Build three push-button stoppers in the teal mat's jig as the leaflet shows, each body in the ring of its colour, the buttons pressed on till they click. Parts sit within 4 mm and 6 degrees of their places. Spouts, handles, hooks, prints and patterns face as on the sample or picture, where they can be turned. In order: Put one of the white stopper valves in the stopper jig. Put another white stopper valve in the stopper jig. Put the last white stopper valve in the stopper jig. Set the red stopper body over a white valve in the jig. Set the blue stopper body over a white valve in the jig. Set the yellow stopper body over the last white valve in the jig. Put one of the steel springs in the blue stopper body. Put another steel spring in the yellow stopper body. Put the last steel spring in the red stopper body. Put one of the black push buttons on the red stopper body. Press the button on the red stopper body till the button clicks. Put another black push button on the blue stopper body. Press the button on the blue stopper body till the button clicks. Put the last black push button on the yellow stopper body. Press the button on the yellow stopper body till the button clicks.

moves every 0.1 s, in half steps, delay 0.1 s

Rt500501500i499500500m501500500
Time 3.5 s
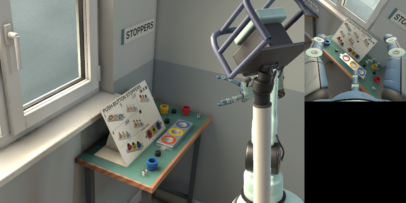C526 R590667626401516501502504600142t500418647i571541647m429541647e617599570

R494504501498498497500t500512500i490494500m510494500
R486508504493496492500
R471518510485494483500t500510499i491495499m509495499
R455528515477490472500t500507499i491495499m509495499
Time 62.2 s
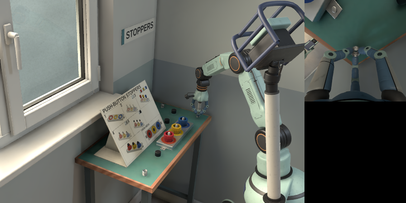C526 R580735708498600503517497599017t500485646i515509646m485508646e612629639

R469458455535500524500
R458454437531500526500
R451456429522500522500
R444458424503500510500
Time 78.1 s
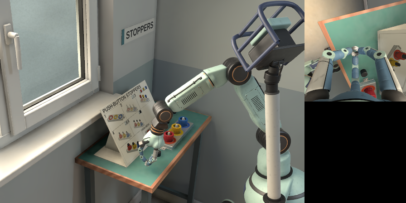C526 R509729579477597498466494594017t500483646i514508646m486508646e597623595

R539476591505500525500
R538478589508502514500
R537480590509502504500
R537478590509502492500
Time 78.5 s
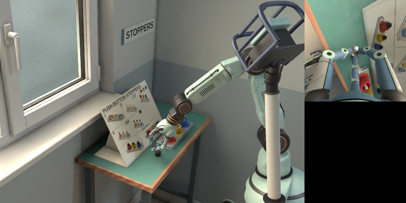C526 R518723598458591502469484594017t500483646i514508646m486508646e614614601

R534478589507502480500
R533478592503502470500
R532482590501502462500
R530488582496502458500
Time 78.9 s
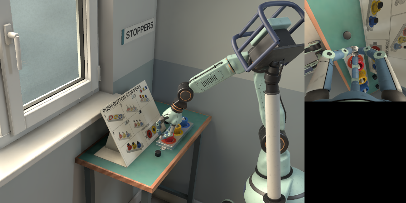C526 R526718619470595506468484593017t500483646i514508646m486508646e619613603

R525492571493500460500
R517500553494500471500
R509508532495500480500
R504512514
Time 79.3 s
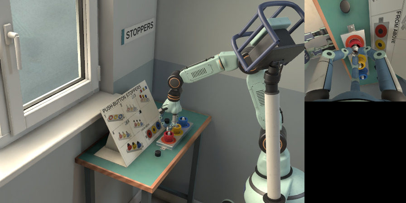C526 R533717634495600502465497594017t500483646i514508646m486508646e611617608

R500510504
hold
R500502500
hold
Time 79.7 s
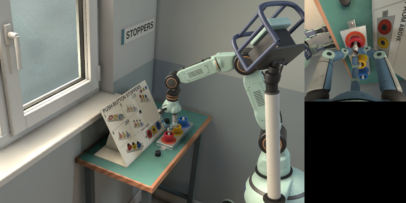C526 R534718636500600500465500594017t500483646i514508646m486508646e608618609

hold
R499502498
R497506499
R497514499
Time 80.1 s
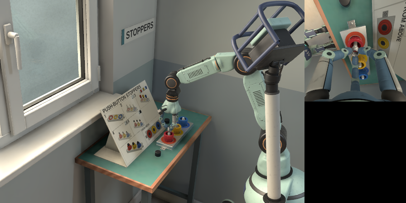C526 R534719636500600500465500594017t500483646i514508646m486508646e608618609

R498520501
R500522500
R500522500
R500518500
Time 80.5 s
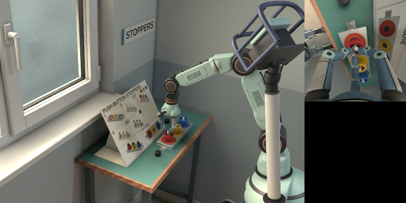C526 R533723636500600500465500594017t500483646i514508646m486508646e606619610

R500512500t500506498i493495496m506495497
R500506500t500502499i498498499m502498499
R500502500t500499500i501501500m499501500
Rt500497500i503502500m497502500
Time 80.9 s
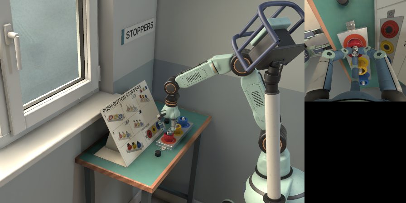C526 R533726636500600500465500594019t500482646i515508646m486508646e605620610

Rt500496500i503502500m497502500
hold
Rt500499500i503502500m497502500
Rt500499500
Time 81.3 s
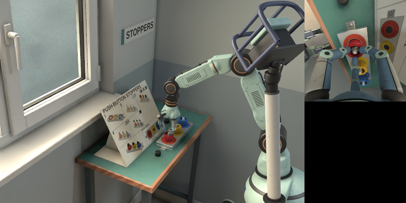C526 R533726636500600500465500594027t500478646i518510646m482510646e605620610

Rm498501500
hold
hold
R501486497502500508500
R499470491506498518500
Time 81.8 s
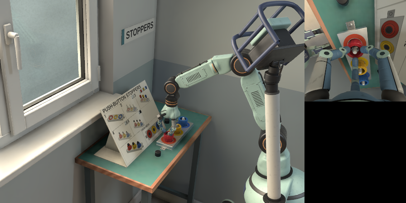C526 R533725636499600501465499594030t500477646i520511646m480511646e605620610

R493468472509494527500
R481478451509490532500t500493500i506503500m494504500
R469500428505488525500
R462520416503486512500
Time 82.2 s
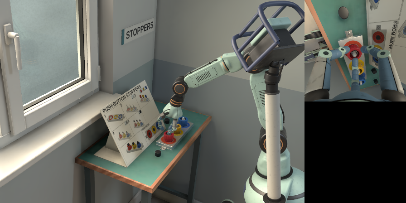C526 R530720628479598506462486591036t500474646i522513646m478513646e615615606

R459532418497486490500
R462536427492488470500i501501500
R471536447493492465500
R483530471495494473500
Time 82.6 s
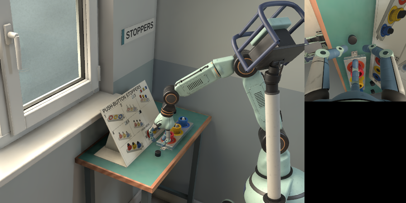C526 R521727611490599502452493587043t500470646i526514646m475515646e605619604

R494522485498496485500
R498514497
hold
hold
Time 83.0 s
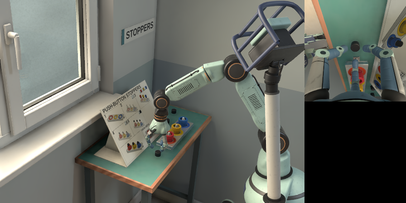C526 R520731608500600501450499586044t500470646i526515646m475515646e595625604

hold
R500512500497500499500
R500524500
R500530500
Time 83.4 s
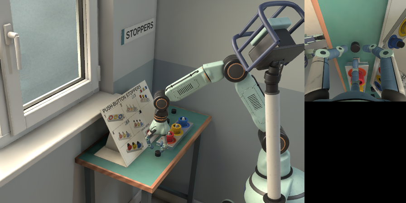C526 R520733608500600500450500586044t500470646i526515646m474515646e595625604

R500530500t500504500i496498500m504498500
R500522500
R498512501m504498500
Rt500504500i496498500m504497500
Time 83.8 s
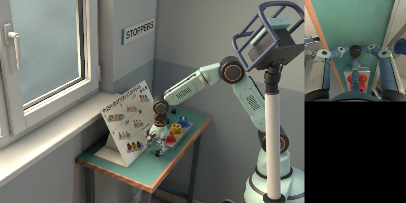C526 R520739608500600500450500586036t500474646i523513646m478513646e592627604

Ri496498500m504497500
Rt500504500i496498500m504497500
Rt500504500i496498500m504498500
Ri496498500m504498500
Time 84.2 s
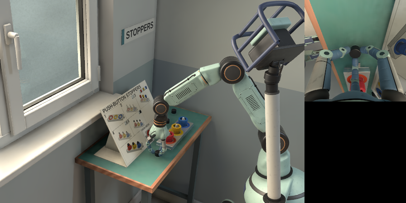C526 R520739608500600500450500586028t500478646i519511646m482511646e592627604

Rt500499500i500499500m501500500
Rt500502499i496497498m505497498
R500492500499500503500t500506497i491495495m509495495
R503478501502500511500t500509496i489494494m510494494
R511462515504500523500t500508497i490495495
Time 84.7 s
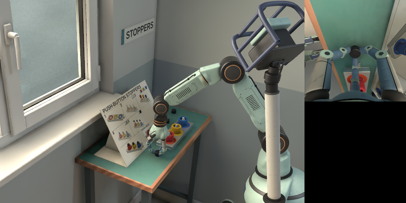C526 R520738608499600499450500586025t500478646i518510646m483510646e593627604

R523450535506500534500
R531444556508500533500m509495496
R538444573508500521500
R539448582504500500500
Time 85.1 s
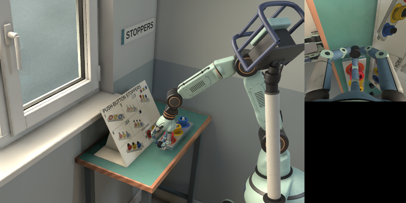C526 R525726617477597505451484586024t500479646i517510646m484509646e613615605

R536456581496502474500
R528470567493502465500
R518490547492500467500
R512502528496500477500
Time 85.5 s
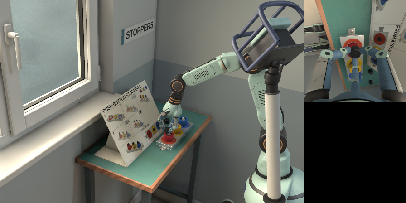C526 R532718632489599503450492587024t500479646i517510646m484509646e613616607

R504510511498500489500
hold
R498504501
hold
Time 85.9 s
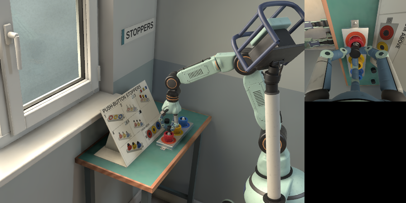C526 R534719636500600500450500587024t500479646i517510646m484509646e608618609

hold
hold
R498502501499500498500i491494496m509494496
R497506502
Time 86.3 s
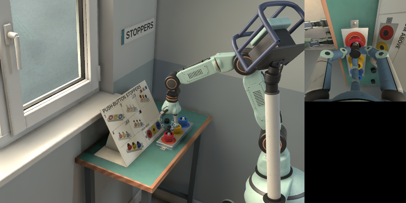C526 R534720636500600500450500587024t500479646i517510646m484509646e608619609

R497512502
R500516500
R500518500
R500518500
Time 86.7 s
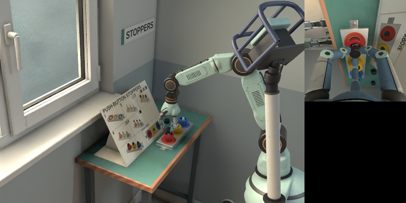C526 R533722636501600500450500587024t500479646i517510646m484509646e606620610

R500512500
R500508500t500506498i493496497m506495497
Rt500502499i498499499m502498499
Rt500499500i501501500m499501500
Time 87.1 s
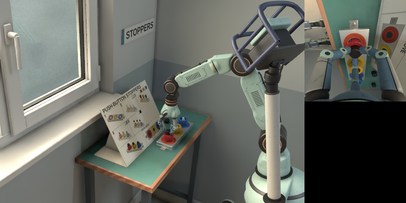C526 R533725636500600500450500587024t500479646i517510646m483509646e605620610

Rt500497500i503501500m497502500
Rt500496500i503502500m497502500
hold
Ri503501500m497502500
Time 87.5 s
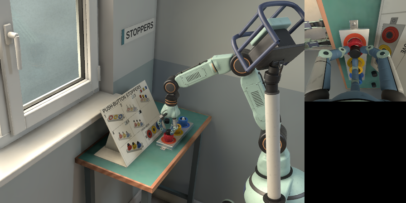C526 R533725636501600500450500587031t500475646i520512646m480511646e605620610

Ri502501500m497502500
hold
Rt500499501i501501501
hold
hold
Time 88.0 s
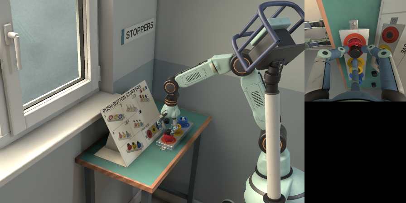C526 R533725636501600500450500587037t500474647i523513646m477513646e605620610

R500488500
R500478500t500506500i495497500m504498501
R499478498
R498486497t500506499i495497499m504498500
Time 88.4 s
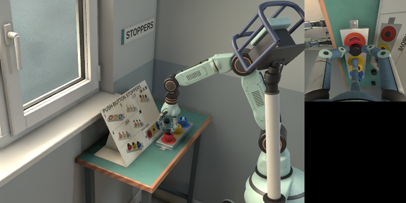C526 R533722636500600500450500587033t500476647i521512647m479512647e606620610

R499494498t500506500i495497500m505497500
Rt500505500i495497500m505497500
Rt500505500m505497500
Rt500505500i495497500m505497500
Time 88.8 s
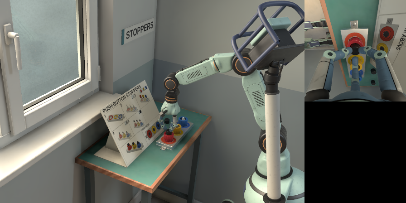C526 R533721636501600500450500587019t500483647i515509647m484509647e606619610

Rt500505500i495497500m505497500
Rt500505500i495497500m505497500
Rt500505500i495497500m506497500
R500504500t500505500i495497500m506497500
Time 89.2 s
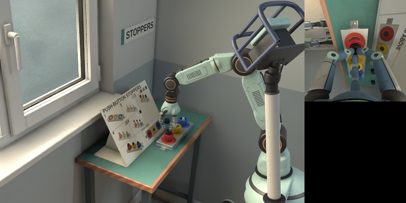C526 R533721636501600500450500587007t500489647i510506647m489506647e606619610

R501510502t500505500i495497500m506497500
R501514502t500503499i496498498m504497498
R500522500500500500500t500505498i494497497m506497497
R500528500t500509496i489495494m510494494
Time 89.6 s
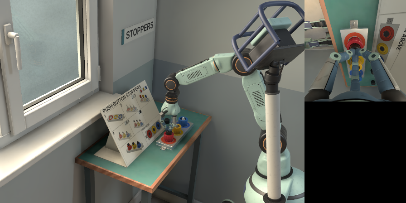C526 R533722636500600500450500587000t500493647i506503647m494504647e606619610

R500532500t500510495i487493493m512492493
R500534500
hold
hold
R500518500m512493493
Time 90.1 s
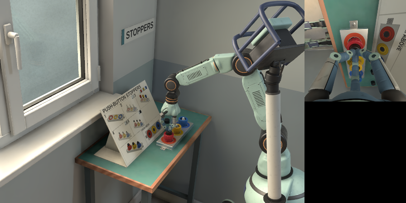C526 R533722636499600500450500587000t500494646i506503646m494503646e606620610

R500502500500500500500i488493493
R503488501502500503500t500501498i495497496m504497496
R503476505504498511500t500488500i509505499m491505499
R505468520509496520500t500481500i518511500m481511500
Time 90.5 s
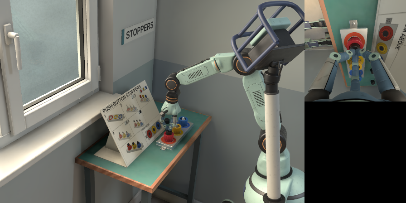C526 R533720636497600501450498586000t500492646i506503646m494504646e608619609

R509470539514496529500t500485500i519511501m481511501
R511486563519494536500t500487500
R514502582524494537500
R513516590523494528500m498501500
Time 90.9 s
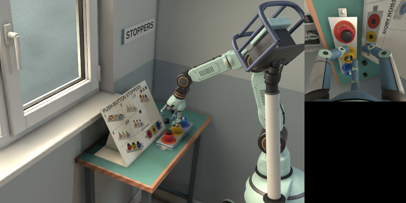C526 R535716647475596513449476583040t500473646i525514647m475514647e618614607

R513522592521494516500
R509526594513494499500
R506526594504494486500
R500526595492494475500
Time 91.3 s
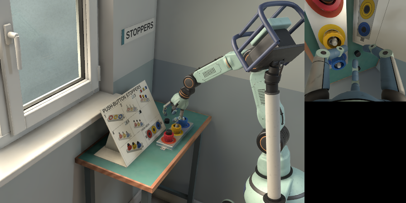C526 R537720668467592522447463577044t500470646i526515647m474515647e618614610

R491526591485494467500
R478528578480494466500
R473528560478496467500
R479526535483496475500
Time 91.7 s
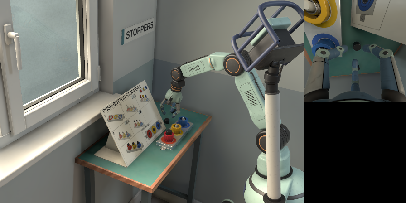C526 R535726686490599508438487577044t500470646i526515647m474515647e603626625

R489524516488498484500
R496518505
R498512501499500498500
R500504500
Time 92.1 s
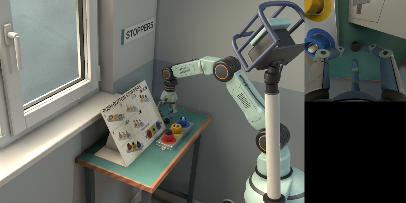C526 R534731689500600500436500577044t500470646i526515647m474515647e594638634

hold
hold
R500510500
R500522500
R498530501500498500500
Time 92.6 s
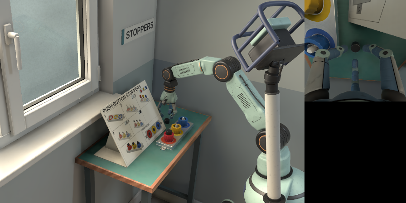C526 R534732689500600500436500577044t500470646i526515647m474515647e594638635

R500530500t500505500i495497500m504498500
R500522500
R500512500t500505500m504498500
Rt500505500i495497500m504497500
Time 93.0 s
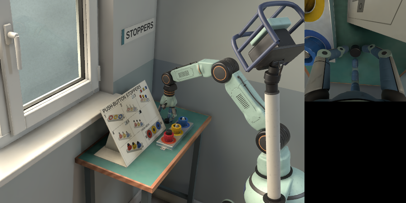C526 R534738689500600500435500576036t500475646i522513647m477513647e592640636

Rt500505500i495497500m504497500
Rt500505500i495497500m504498500
Rt500505500i495497500m505498500
Rt500501500i497499499m502499499
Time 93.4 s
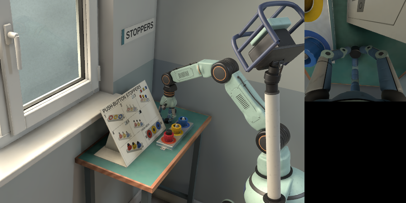C526 R533739689500600500435500576027t500479647i518510647m481511647e592640636

Rt500504498i493496496m506497497
R500500500501500502500t500507496i489494494m510494495
R501486497504502507500t500509496i488493494m511494495
R504470495509502511500
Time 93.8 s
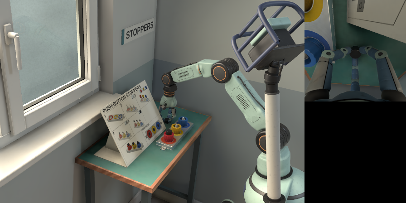C526 R533739689499600501435499576025t500480646i517510647m482510646e593640636

R516452491519500521500m511494495
R531440482523500528500
R553436469518500522500
R566442461507500508500
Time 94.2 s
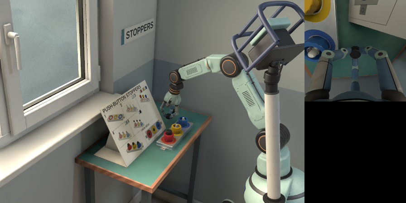C526 R536729687485598513437480575024t500481646i517510647m482510646e603627627

R568454462490500487500t500506497i491494495m509495496
R563466465478500474500t500507497i489494495m510494495
R544486476477500472500t500508497m511494495
R529502486481500476500i489494495
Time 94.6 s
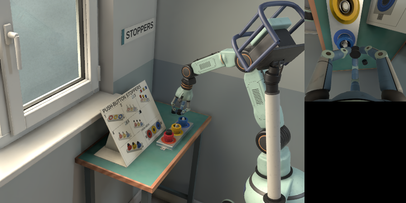C526 R551718679489599509436486576024t500480646i517510647m482510646e613618618

R514510492489500485500
R503510498t500507497i491494495m509496496
Rt500505498i492495497m507496497
hold
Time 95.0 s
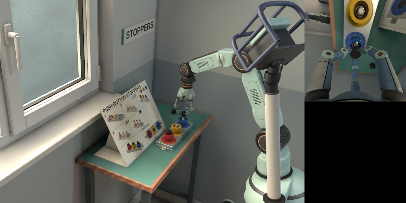C526 R555719676500600501436499576024t500481646i517510647m482510646e611620620

R500500500
Ri492495496
hold
R497502499
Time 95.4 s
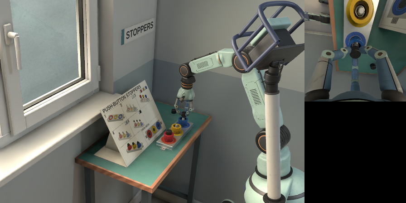C526 R555720676500600500436500576024t500480646i517510647m482510646e611620620

R496506500
R497512499
R500516500
R500516500
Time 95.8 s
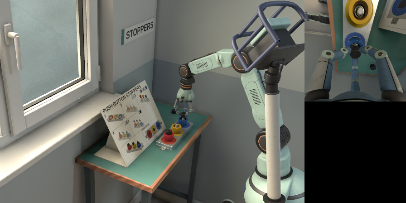C526 R554721676500600500436500576024t500480646i517509647m482510646e610621621

R500516500
R500512500
R500508500t500504498i494497497m505497498
Rt500501499i498499499m502499499
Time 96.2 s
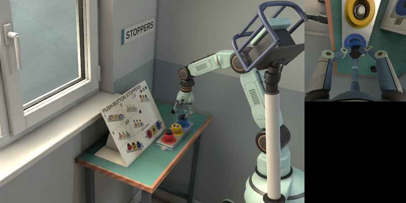C526 R554724676500600500436500576024t500480646i517509647m482510646e609621622

Rt500499500i501501500m499501500
Rt500497500i503501500m497502500
Rt500495500i504502500m496502500
Rt500494500i506503500m495503500
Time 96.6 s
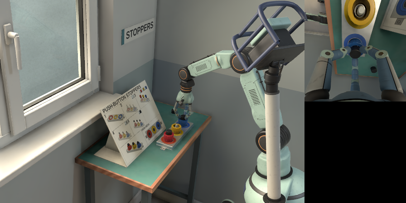C526 R554725676500600500436500576028t500478646i519510647m480511647e609622622

Rt500496500i504503500m498502500
Ri502502500
hold
hold
